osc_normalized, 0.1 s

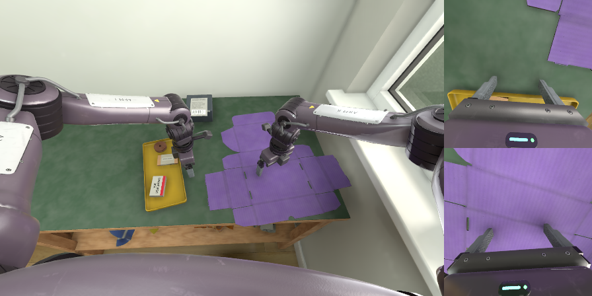R 525 -147 15, 0 0 -100, 59 -81 0, 110. L 503 175 18, 0 0 -100, -93 -36 0, 90. Base. Head 6 54. Camera 129 8 671, 58 6 -82, 10 -100 0

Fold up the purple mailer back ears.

[-0.002, 0.001, -0.006, -0.001, 0.001, 0.014, -1.00, -0.003, 0.021, 0.001, 0.000, 0.000, 0.000, -0.64, 0.000, 0.000, 0.000, 0.000, 0.000]
